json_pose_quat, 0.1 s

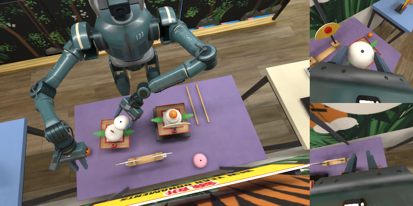R 643 -303 281, 57 0 -82, 1 -100 1, 29. L 470 -115 223, 41 -67 -62, -85 -52 1, 76. Base. Camera 705 23 1020, -35 5 -94, 21 98 -3
{"right": {"position": [0.643, -0.303, 0.281], "rotation": [0.001, 0.955, 0.005, 0.296], "gripper": 0.029}, "left": {"position": [0.470, -0.115, 0.223], "rotation": [0.216, 0.785, -0.438, 0.381], "gripper": 0.076}, "base": [0.000, 0.000, 0.000]}

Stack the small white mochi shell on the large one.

{"right": {"rotation": [0.001, 0.955, 0.006, 0.297]}, "left": {"position": [0.457, -0.132, 0.205], "rotation": [0.224, 0.775, -0.455, 0.376], "gripper": 0.074}}
